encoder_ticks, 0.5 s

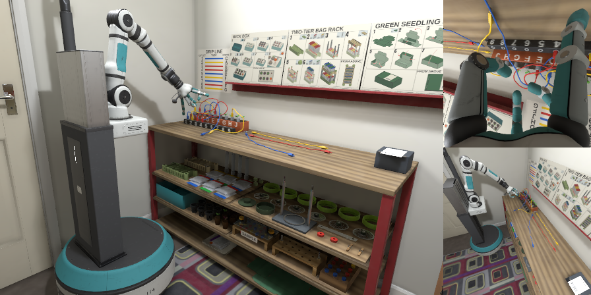R joints -12 3 129 -70 28 44, 598 10 960, 62 -33 -71, 74 53 41, 41, tips 0 -29 133, 106 -34 136, 17 22 132, -17 23 132, -113 -37 129. Torso joints 563. Base. Camera -622 -1312 1173, 71 65 -27, 68 -74 2
1913,2086,3512,1254,2369,2545,41,0,-29,133,106,-34,136,17,22,132,-17,23,132,-113,-37,129,563,0,0,2048

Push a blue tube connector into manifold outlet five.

1952,2086,3494,1420,2400,2792,41,0,-28,133,110,-36,132,17,22,132,-17,23,132,-113,-37,129,563,0,0,2048
